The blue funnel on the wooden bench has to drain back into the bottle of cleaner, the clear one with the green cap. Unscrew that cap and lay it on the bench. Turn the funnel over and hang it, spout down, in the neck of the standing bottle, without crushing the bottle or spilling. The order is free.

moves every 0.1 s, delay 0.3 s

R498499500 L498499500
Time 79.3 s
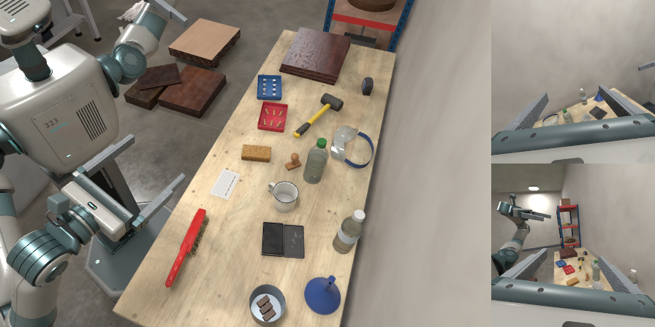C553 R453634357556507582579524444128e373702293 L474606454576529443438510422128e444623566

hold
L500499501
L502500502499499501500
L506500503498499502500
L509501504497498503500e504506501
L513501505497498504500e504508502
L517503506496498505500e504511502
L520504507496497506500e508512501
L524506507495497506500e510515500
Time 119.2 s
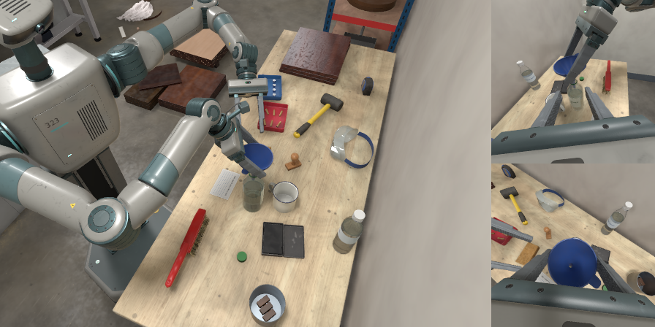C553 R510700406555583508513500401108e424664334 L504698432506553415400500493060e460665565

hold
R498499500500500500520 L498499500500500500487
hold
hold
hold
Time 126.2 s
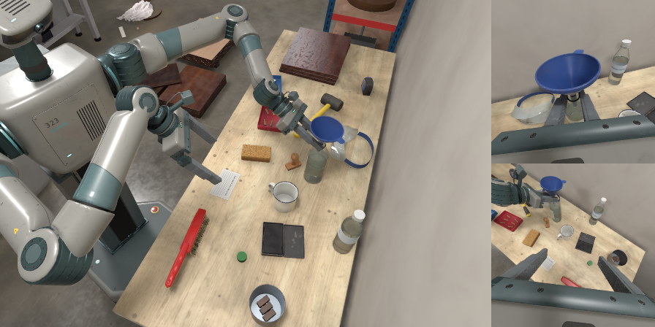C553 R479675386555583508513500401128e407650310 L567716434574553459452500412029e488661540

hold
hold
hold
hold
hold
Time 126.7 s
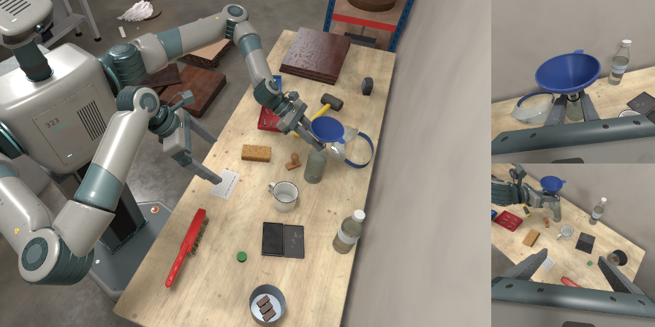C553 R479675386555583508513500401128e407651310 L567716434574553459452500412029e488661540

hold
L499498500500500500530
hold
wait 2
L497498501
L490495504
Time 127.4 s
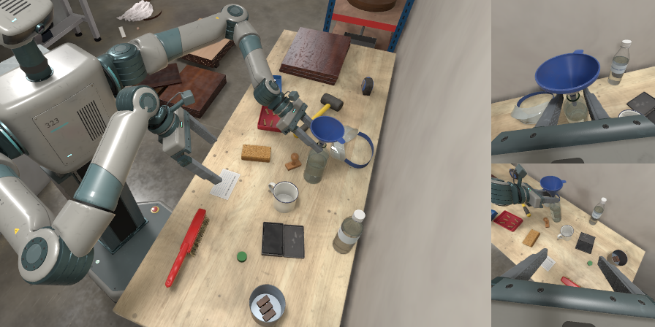C553 R479675386555583508513500401128e407650310 L567716434574553459452500412060e488661540

L482490509
L471482515
L464475520
L461472520
L464474518
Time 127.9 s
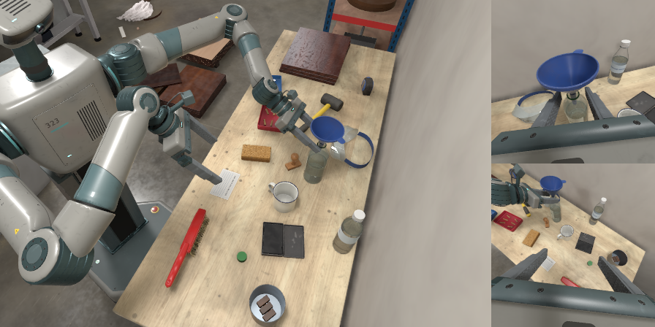C553 R479675386555583508513500401128e407650310 L565715435574553459452500413059e486661542

L471480514
L479485510
L487491506
hold
hold
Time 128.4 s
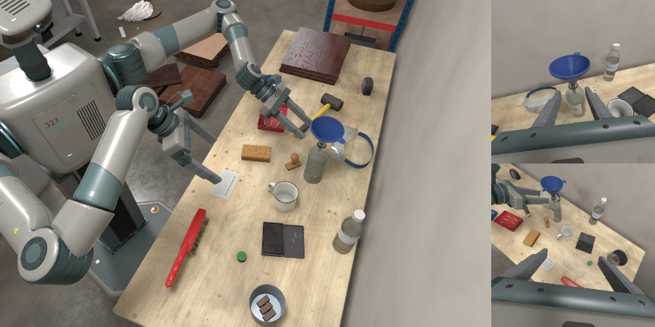C553 R479675387555583508513500401128e407651310 L551706443574553459452500412059e477661552

hold
L499498500
hold
hold
hold
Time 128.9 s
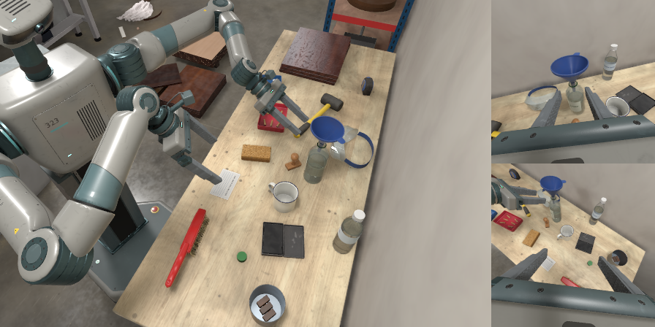C553 R479675386555583508513500401128e407651310 L548704445574553459452500412059e475661554

hold
hold
hold
hold
hold
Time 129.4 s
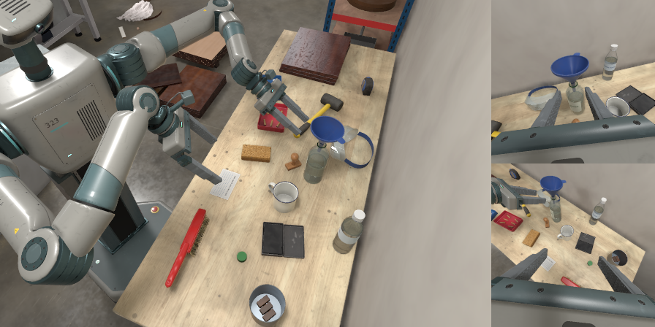C553 R479675386555583508513500401128e407651310 L549704445574553459452500412059e475661554

done
